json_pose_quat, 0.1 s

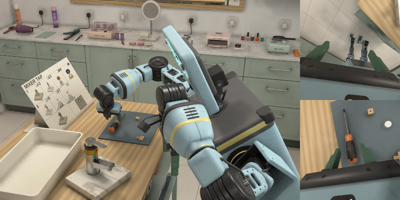R 461 -516 937, -20 -48 -86, -92 40 -1, 55. L 325 208 1182, 0 0 -100, 0 -100 0, 110. Base. Camera 516 1082 1825, -13 -89 -45, -99 16 -1
{"right": {"position": [0.461, -0.516, 0.937], "rotation": [0.222, 0.525, -0.808, 0.150], "gripper": 0.055}, "left": {"position": [0.325, 0.208, 1.182], "rotation": [0.001, 1.000, 0.000, 0.000], "gripper": 0.110}, "base": [0.000, 0.000, 0.000]}

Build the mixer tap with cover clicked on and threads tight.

{"right": {"position": [0.461, -0.516, 0.932], "rotation": [0.226, 0.526, -0.806, 0.153]}, "left": {"position": [0.324, 0.208, 1.182]}}
